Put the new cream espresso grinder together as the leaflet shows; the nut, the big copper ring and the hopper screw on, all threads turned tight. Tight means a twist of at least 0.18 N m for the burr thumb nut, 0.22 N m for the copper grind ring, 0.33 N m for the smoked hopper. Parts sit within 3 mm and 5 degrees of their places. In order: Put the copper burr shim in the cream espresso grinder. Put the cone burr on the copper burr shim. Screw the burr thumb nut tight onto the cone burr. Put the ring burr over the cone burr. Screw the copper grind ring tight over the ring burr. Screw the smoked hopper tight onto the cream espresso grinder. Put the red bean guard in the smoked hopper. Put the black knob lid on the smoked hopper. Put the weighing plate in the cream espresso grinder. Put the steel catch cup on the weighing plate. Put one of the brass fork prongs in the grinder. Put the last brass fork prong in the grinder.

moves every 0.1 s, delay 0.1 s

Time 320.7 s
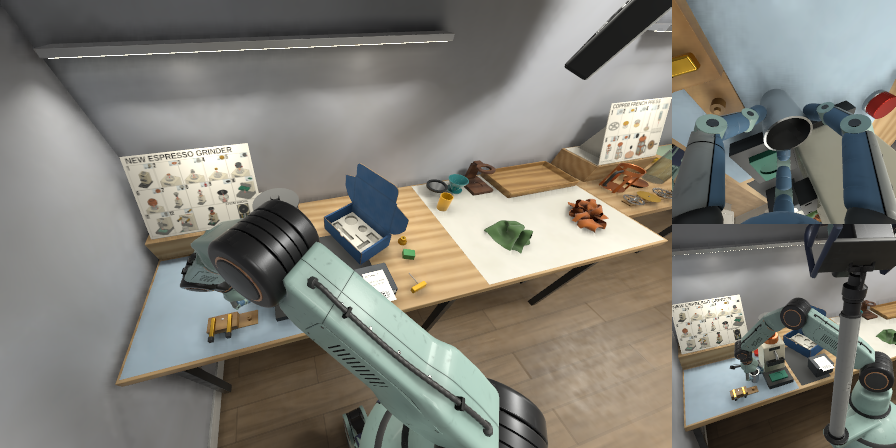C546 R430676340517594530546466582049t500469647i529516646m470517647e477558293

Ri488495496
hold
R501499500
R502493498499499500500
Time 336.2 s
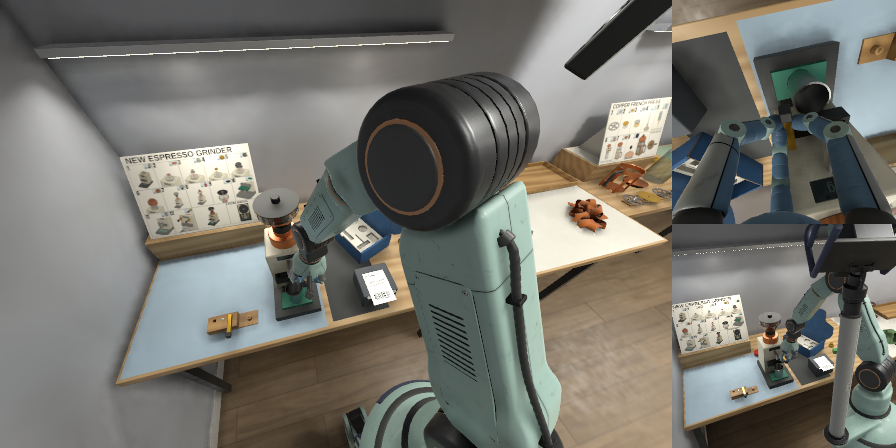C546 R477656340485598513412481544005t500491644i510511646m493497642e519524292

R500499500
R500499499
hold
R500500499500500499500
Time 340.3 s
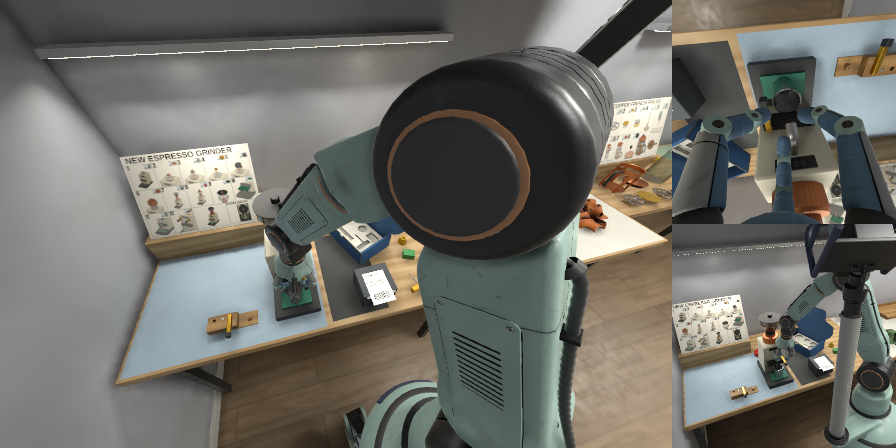C546 R465643329490598514406486530037t500474647i523513646m476513647e518519281

R450515467502486494500
R448521470502486494500
R448525475502486494500m501500500
R448527480501486494500
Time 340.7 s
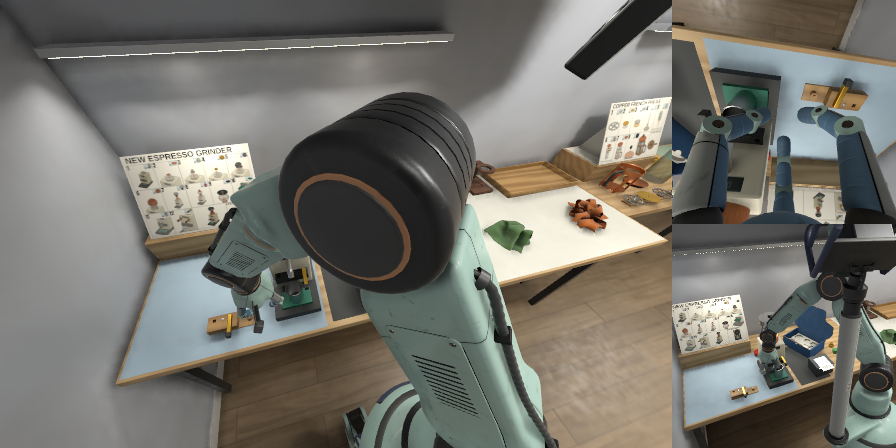C546 R443652316497599516400496509036t500474647i523513646m477513647e500527280

R449530485501487494500
R449533489501487494500
R456533493501487495500
R465533497501487495500
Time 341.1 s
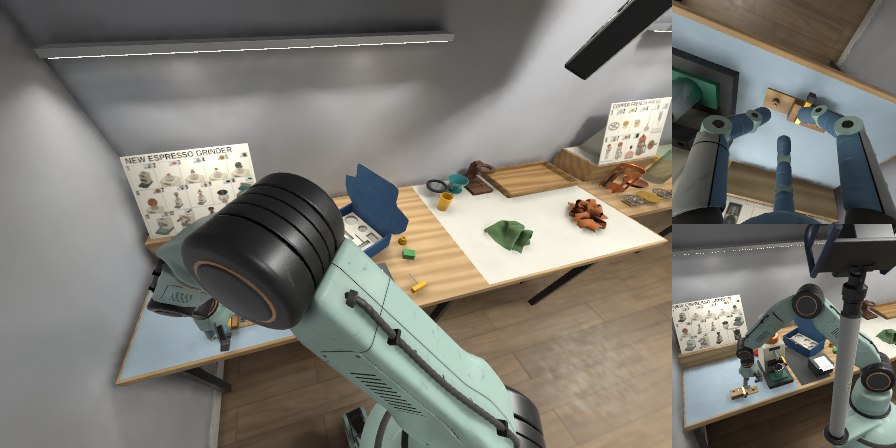C546 R422666311504598518401506489036t500474647i523513647m477513647e480544280

R479526500501490496500
R490518501500494498500
R497510501
hold
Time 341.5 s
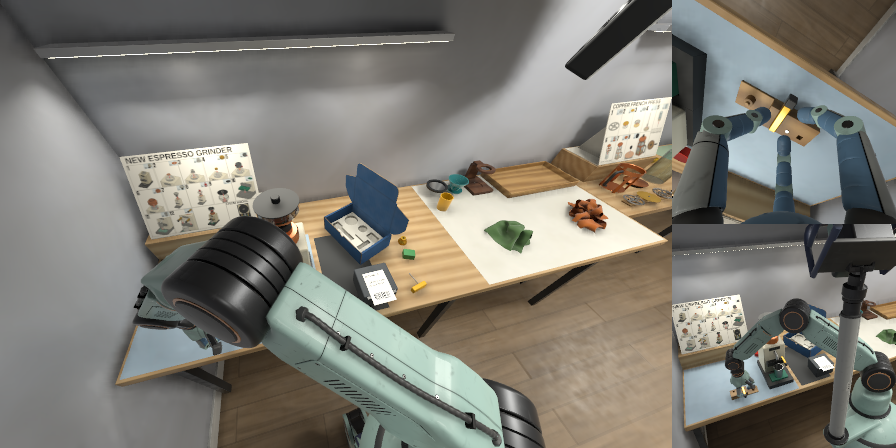C546 R416674311506598519403510479036t500474647i523513647m477513647e473554281

hold
hold
R499503500t500503500i498499500m503498500
R499508500501500500500t500505500i496497500m505497500
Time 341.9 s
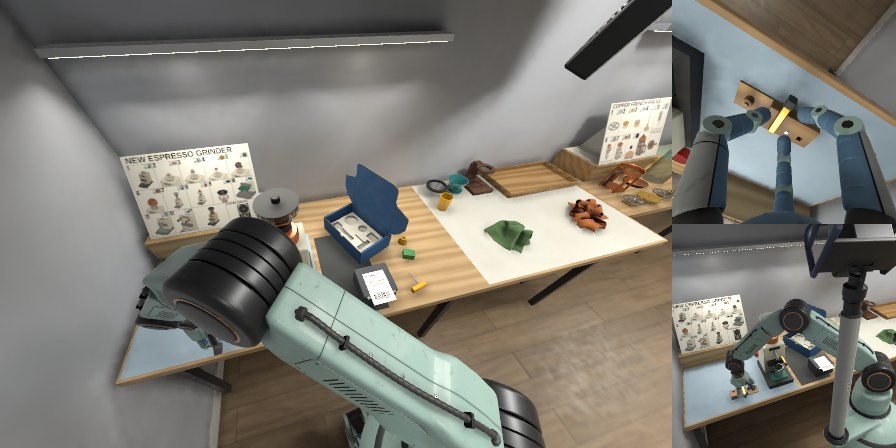C546 R416675311506598519403510479035t500475647i522513647m478513647e473554281

R499514500t500505500m505497500
R500516500t500505500i496497500m505497500
R500513501t500505500i496498500m505497500
R500509500t500505500i496498500m505497500
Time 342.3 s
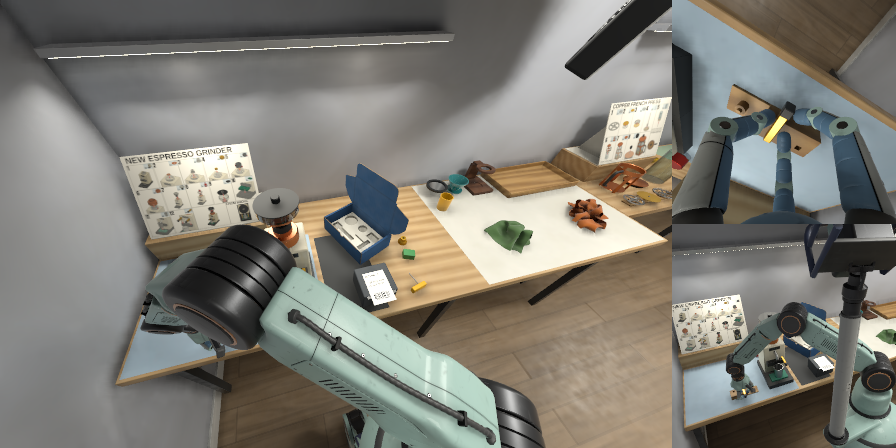C546 R416681311506598519403510479022t500482647i517510647m484509647e471558281

R500504500t500505500i496498500m505497500
Rt500500499i496497500m505497500
Rt500500499i495497500m501500499
Ri495496500
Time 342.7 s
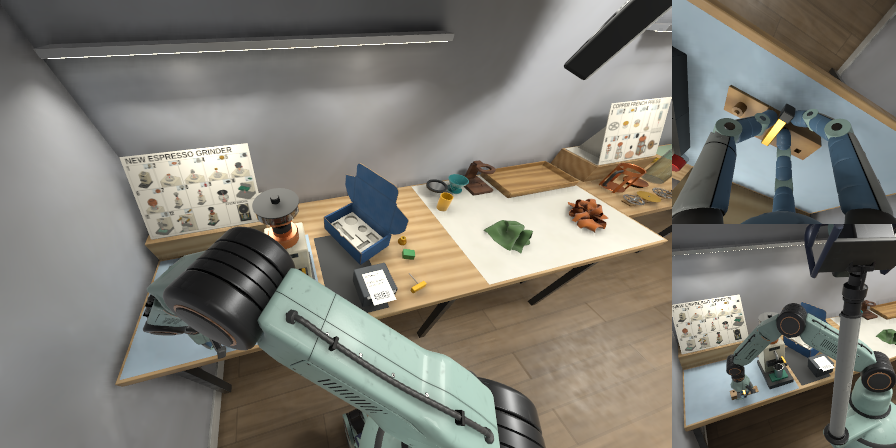C546 R415681311506598520403510479017t500482647i513508647m486508648e471558281

Rt500507498i494496497m509495496
Rt500518491i483490488m522487487
Rt500526485i474484478m531482477
Rt500527483i474482476m528482475
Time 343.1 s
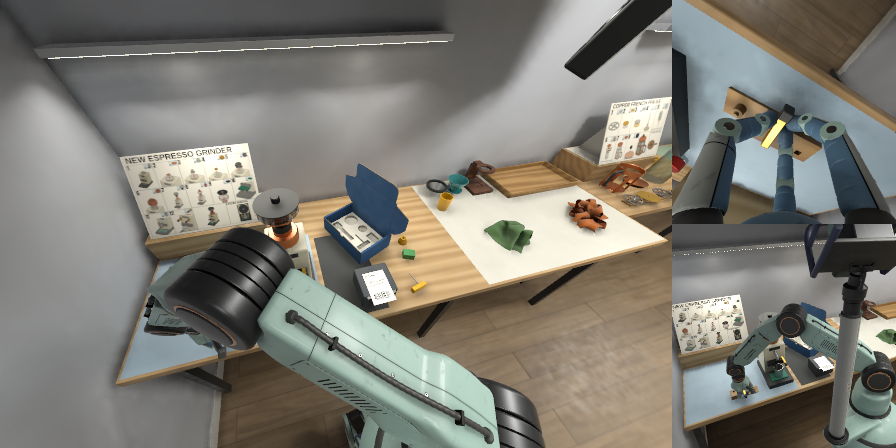C546 R416682311506598520403510479006t500484646i506507644m495507644e471558281

Rt500521488i482486484m520485483
Rt500519490i484488487m517486486
R500499500
R500494500
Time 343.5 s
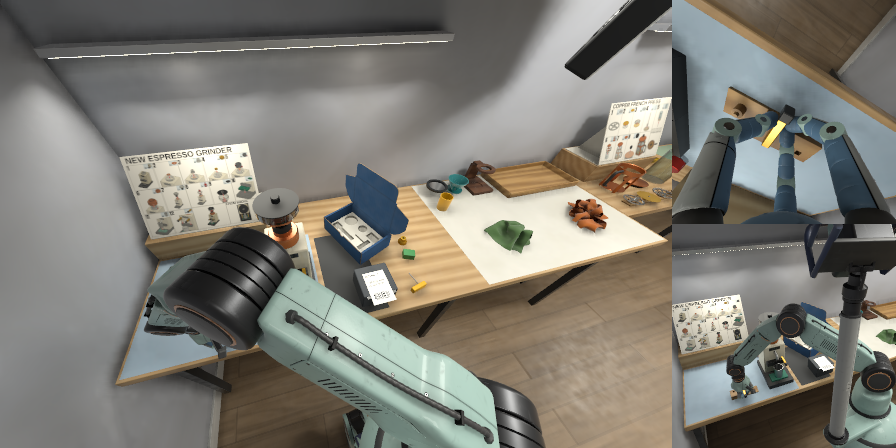C546 R416682311506598519403510479006t500485646i506507644m495507644e471558281

R500486500
R501475500
R503466500
R510458502t500521488i481486484m519484483
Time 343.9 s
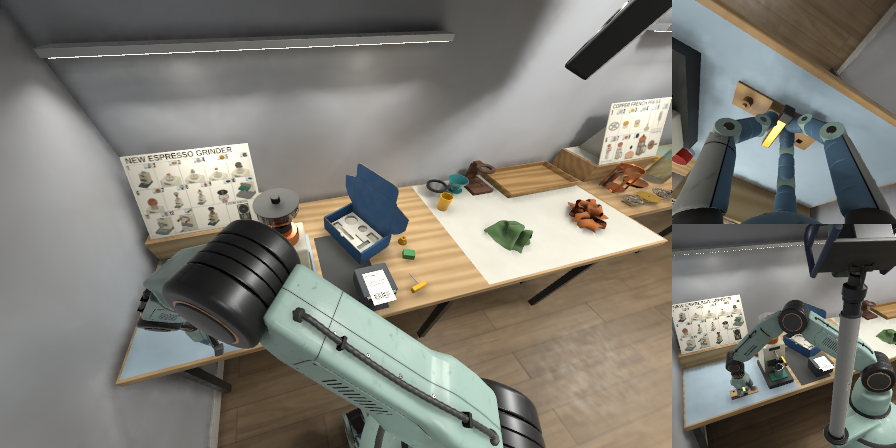C546 R416672311506598519403510479006t500484646i506507644m495507644e474552280

R518456505499500500500t500524486i479484481m522483480
R527460510t500526484i476483478m525482477
R535467514499500500500
R540475518499500501500
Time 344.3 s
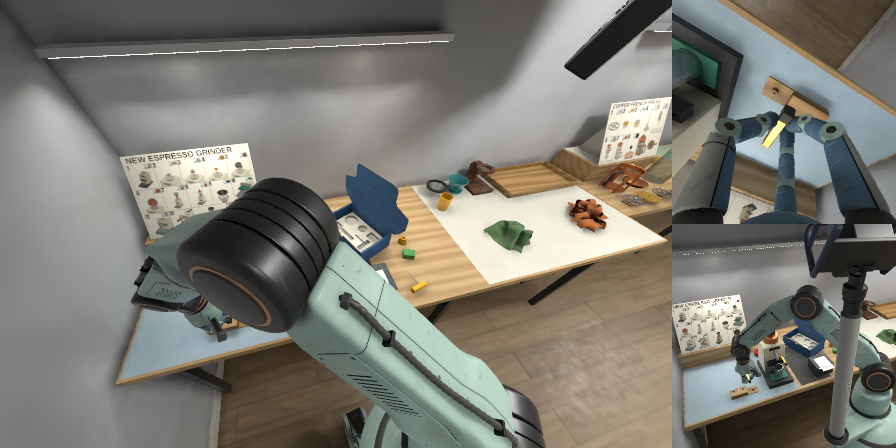C546 R427655315505598518403509479005t500485646i506506644m496507644e487537280

R543483523
R543492527499501500500
R541499529
R534504528499500500500t500521489i482486485m519484484
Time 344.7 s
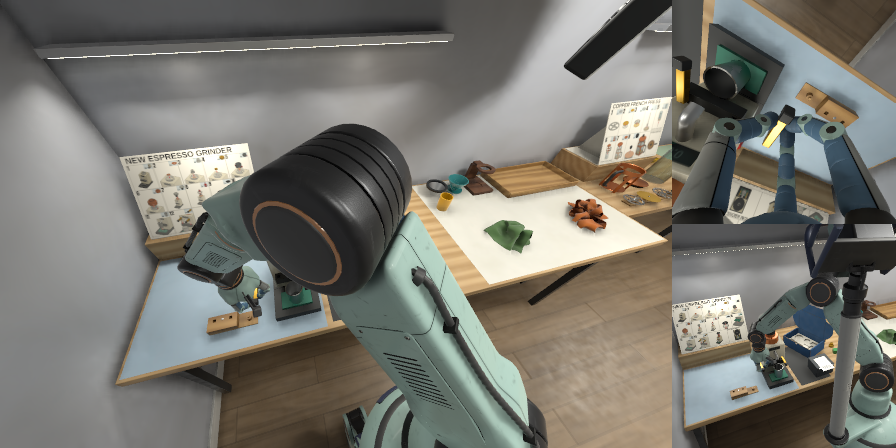C546 R446650326504599517402507479005t500485646i506506644m496507644e499530284

R526505525
R517505519500500500500t500520489i482487486m518485485
R510504512t500519490i484488487m516486486
R504502505t500520489i483487486m518485485
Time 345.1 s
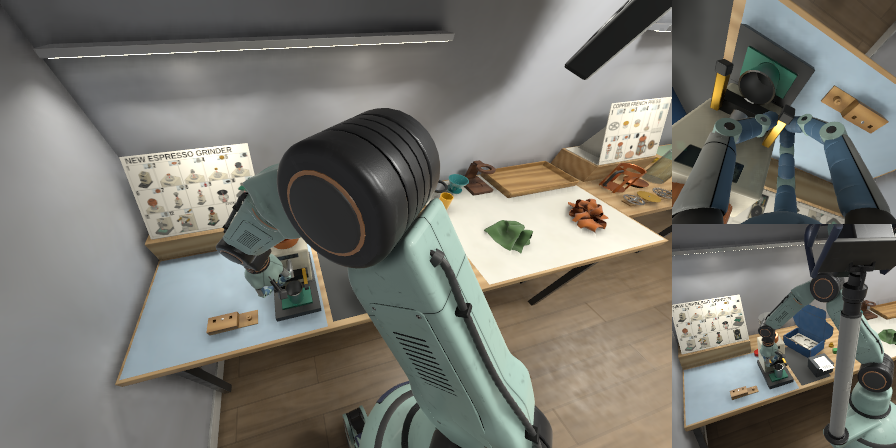C546 R454653334503599516402506479006t500485646i506507644m495507644e503529288

Rt500522487i480485483m521484482
R500500500t500525485i477484480m523482479
Rt500526484i476483478m524481477
hold
